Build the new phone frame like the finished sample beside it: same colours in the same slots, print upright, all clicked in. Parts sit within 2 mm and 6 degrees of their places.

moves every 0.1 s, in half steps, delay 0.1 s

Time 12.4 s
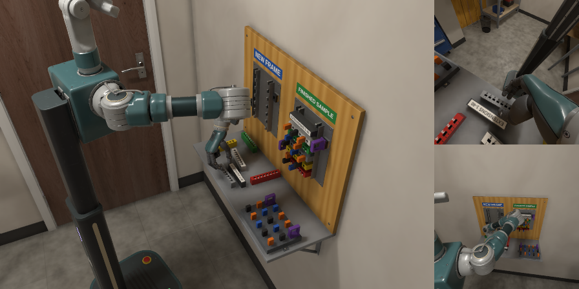C538 R501755537537591482417524450028t515525625i523568625m506569625r490540566l479539560e508660497

hold
hold
R496498499
hold
hold
R496500501
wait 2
R498508499
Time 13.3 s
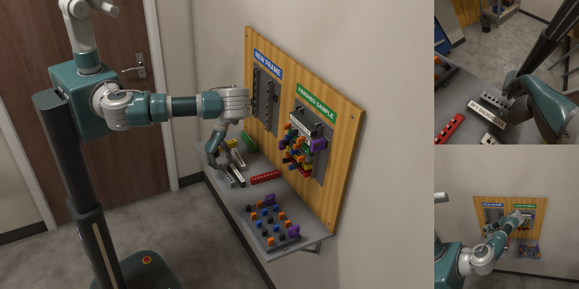C538 R501755537537591482417524450028t515525625i523568625m506569625r490540566l479539560e508660497

R499518496500502498500
R499526496e500530492
R497528497e500536490
R497526497
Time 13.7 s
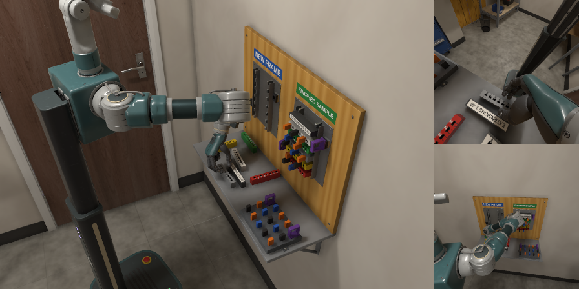C538 R501759537538591481417525451028t515525625i523568625m506569625r490540566l479539560e508663497

R498524500
R497524503
R496520501
hold
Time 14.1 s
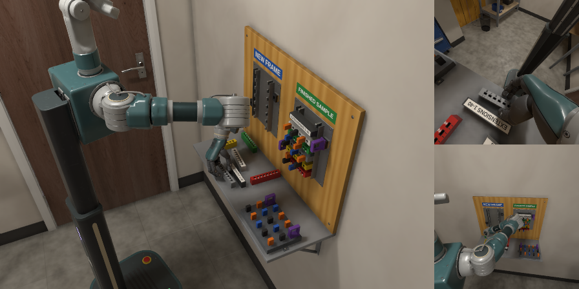C538 R501764537538591481417525451028t515525625i523568625m506569625r490540566l479539560e508668497

hold
R498500500
Rt500506500i500496500m500495500
hold
R496498501t500506500i500496500m500495500
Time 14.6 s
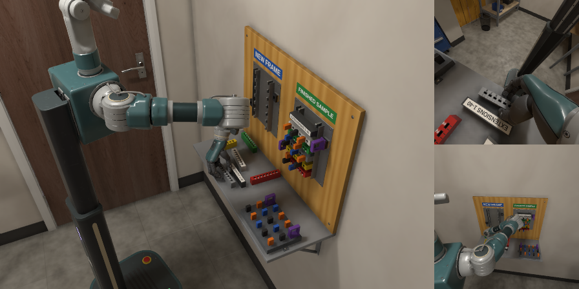C538 R501766536538591481417525451026t515526625i523568625m506568625r490540566l479539560e508669497

Rt500505500i500496500m500495500
Rt500500499i500496500m501500500
Rt500502499i500499500m500499499
Rt500507498i500499499m500497499r500500499l500500499
